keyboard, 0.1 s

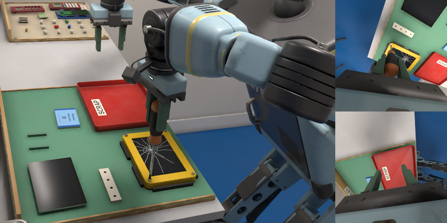R -100 543 1230, 1 100 2, 93 -2 36, 56. L 41 510 805, 2 100 1, -56 1 83, 29. Base. Camera 708, 7 52 85, 99 -13 0

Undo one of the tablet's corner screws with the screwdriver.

L> x29
